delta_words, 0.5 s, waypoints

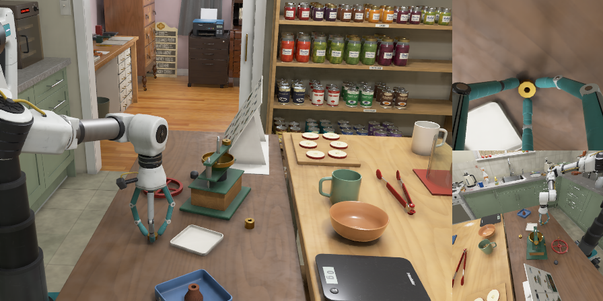R -177 681 1109, 0 100 0, -10 0 99, 29, tips 0 -22 200, 18 10 200, -18 11 200. Base. Camera 700, 1 37 93, 100 -3 0

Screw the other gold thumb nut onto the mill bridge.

R down 3 tipaway 0 close 23t500520494i477487491m523487491 B500500500
